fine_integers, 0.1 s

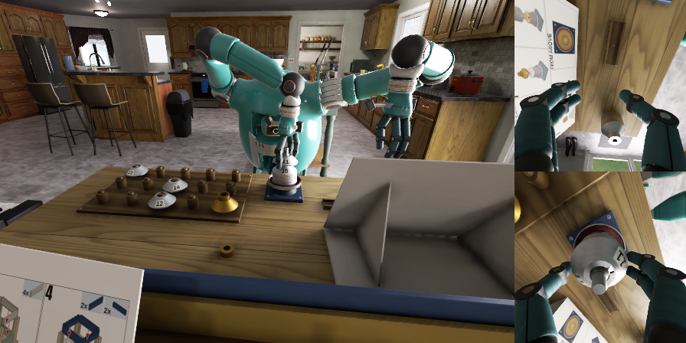R 369 116 118, -1 -3 -100, -98 22 1, 77, tips 0 -49 145, 12 45 147, -12 44 147. L 415 398 203, 0 -1 -100, -95 -30 0, 57, tips 0 37 146, 12 -37 147, -12 -37 147. Base. Camera 1119 260 423, -86 -28 -42, -31 95 0
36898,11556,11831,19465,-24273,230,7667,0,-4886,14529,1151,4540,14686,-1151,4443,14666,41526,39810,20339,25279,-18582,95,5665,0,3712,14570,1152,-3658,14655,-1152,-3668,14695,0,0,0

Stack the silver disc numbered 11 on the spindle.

36899,11557,10331,19472,-24283,221,6227,0,-4186,14529,1152,4140,14686,-1151,3743,14666,41509,39798,20371,25279,-18585,96,5652,0,3727,14568,1151,-3605,14651,-1151,-3676,14690,3,-3,0
